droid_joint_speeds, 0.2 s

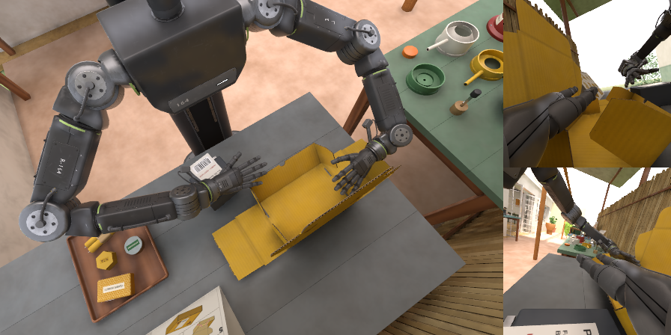R joints 49 56 -84 126 105 -29 -25, 285 -21 75, -38 44 -81, 33 89 33, 41, tips 58 74 73, 29 123 78, 5 132 82, -19 124 79, -41 104 69. L joints 40 57 -63 72 155 -72 -77, 443 232 52, -30 -69 -66, -46 71 -53, 40, tips 58 -73 73, 29 -122 79, 5 -130 85, -19 -122 81, -42 -104 68. Torso joints 708. Base. Camera 577 -101 800, -35 16 -92, 53 85 -6

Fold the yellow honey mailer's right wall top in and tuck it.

[-0.01, 0.00, 0.00, 0.00, 0.00, 0.00, -0.01, 0.49, 0.000, 0.000, 0.000, 0.000, 0.000, 0.000, 0.000, 0.000, 0.000, 0.000, 0.000, 0.000, 0.000, 0.000, 0.000, 0.00, 0.00, 0.00, 0.00, 0.00, 0.00, 0.00, 0.50, 0.000, 0.000, 0.000, 0.000, 0.000, 0.000, 0.000, 0.000, 0.000, 0.000, 0.000, 0.000, 0.002, -0.005, -0.003, 0.000, 0.000, 0.000, 0.00]
